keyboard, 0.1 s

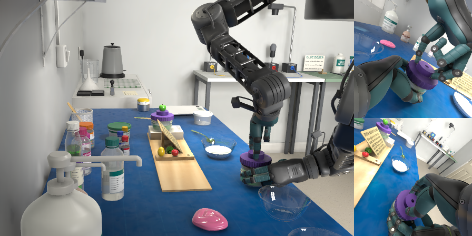R 233 343 969, 0 100 0, 17 0 99, 38, tips 15 19 124, 24 71 126, 6 72 125, -10 43 56. L 238 408 965, -59 46 67, 75 2 66, 71, tips 15 -6 124, 24 -91 125, 6 -91 125, -10 -43 56. Base. Camera 433, 1 25 97, 100 -3 0

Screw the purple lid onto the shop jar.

R> f2 x15 L> x15
